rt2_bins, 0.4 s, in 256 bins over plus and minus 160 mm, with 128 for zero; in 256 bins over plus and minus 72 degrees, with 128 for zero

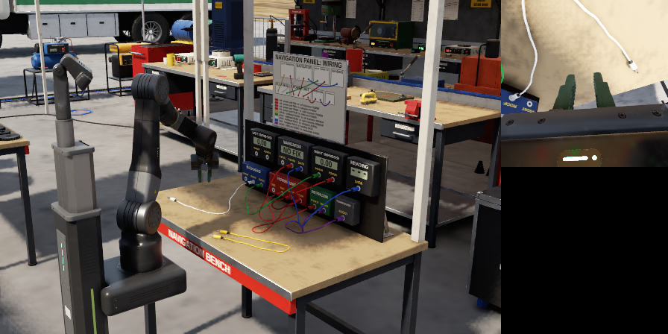R 481 252 131, 22 40 -89, -88 48 0, 26. Base. Camera -794 -1802 878, 57 77 -28, 81 -59 0

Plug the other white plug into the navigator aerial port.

0 92 200 106 130 127 151 196 128 128 128
